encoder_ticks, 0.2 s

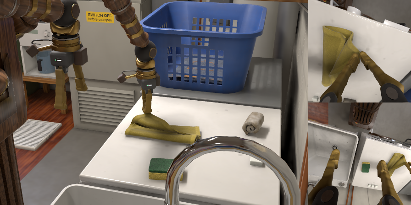R joints 127 10 72 104 123 73 -96, 364 19 269, 0 0 -100, 0 100 0, 100. L joints 121 4 -29 101 48 -32 -31, 432 418 58, 0 0 -100, -52 85 0, 2. Torso joints 452. Camera 821 -810 670, -26 87 -42, 96 28 -1
3492,2158,2864,3235,3449,2876,951,100,3428,2090,1716,3194,2597,1688,1695,2,452

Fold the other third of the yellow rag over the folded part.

3490,2157,2863,3235,3448,2875,952,100,3405,2133,1691,3187,2631,1692,1745,6,454
